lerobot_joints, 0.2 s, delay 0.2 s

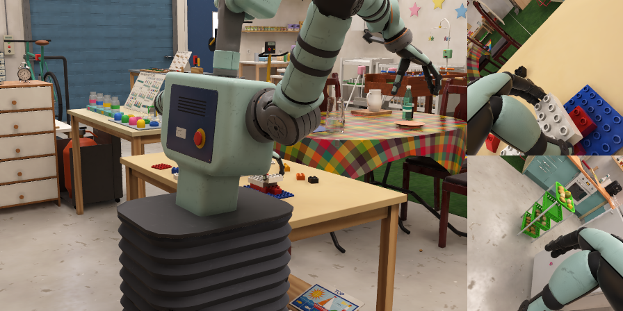R joints 28 147 2 126 136 -71 85, 372 -310 434, 0 0 -100, 91 -42 0, 81, tips 13 -10 103, 18 89 104, 3 90 105. L joints 28 81 -42 112 60 -51 67, 471 361 68, 0 -7 -100, -100 0 0, 58, tips 13 -5 105, 18 -76 105, 4 -76 105. Torso joints 250. Base. Camera -731 -1191 563, 54 81 -21, 83 -55 0
{"right_j1.pos": 27.9, "right_j2.pos": 146.8, "right_j3.pos": 2.4, "right_j4.pos": 125.9, "right_j5.pos": 136.2, "right_j6.pos": -71.4, "right_j7.pos": 85.5, "right_grip.pos": 100, "right_thumb_x.pos": 12.6, "right_thumb_y.pos": -10.4, "right_thumb_z.pos": 103.3, "right_index_x.pos": 17.8, "right_index_y.pos": 89.0, "right_index_z.pos": 104.3, "right_middle_x.pos": 3.4, "right_middle_y.pos": 89.6, "right_middle_z.pos": 105.3, "left_j1.pos": 28.2, "left_j2.pos": 80.9, "left_j3.pos": -42.3, "left_j4.pos": 111.7, "left_j5.pos": 59.7, "left_j6.pos": -50.5, "left_j7.pos": 66.9, "left_grip.pos": 72, "left_thumb_x.pos": 12.8, "left_thumb_y.pos": -5.1, "left_thumb_z.pos": 104.5, "left_index_x.pos": 18.0, "left_index_y.pos": -75.7, "left_index_z.pos": 105.2, "left_middle_x.pos": 3.7, "left_middle_y.pos": -76.4, "left_middle_z.pos": 105.0, "t1.pos": 250.1, "forward.pos": 0.0, "left.pos": 0.0, "turn_left.pos": 0.0}

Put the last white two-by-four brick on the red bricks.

{"right_j1.pos": 27.9, "right_j2.pos": 146.8, "right_j3.pos": 2.4, "right_j4.pos": 125.9, "right_j5.pos": 136.2, "right_j6.pos": -71.4, "right_j7.pos": 85.5, "right_grip.pos": 100, "right_thumb_x.pos": 12.6, "right_thumb_y.pos": -10.3, "right_thumb_z.pos": 103.3, "right_index_x.pos": 17.8, "right_index_y.pos": 89.0, "right_index_z.pos": 104.3, "right_middle_x.pos": 3.4, "right_middle_y.pos": 89.6, "right_middle_z.pos": 105.3, "left_j1.pos": 26.9, "left_j2.pos": 78.9, "left_j3.pos": -42.7, "left_j4.pos": 109.8, "left_j5.pos": 57.0, "left_j6.pos": -48.8, "left_j7.pos": 66.3, "left_grip.pos": 54, "left_thumb_x.pos": 13.8, "left_thumb_y.pos": -25.0, "left_thumb_z.pos": 102.6, "left_index_x.pos": 17.6, "left_index_y.pos": -62.3, "left_index_z.pos": 105.2, "left_middle_x.pos": 3.7, "left_middle_y.pos": -71.0, "left_middle_z.pos": 105.2, "t1.pos": 250.1, "forward.pos": 0.1, "left.pos": -0.1, "turn_left.pos": 0.0}
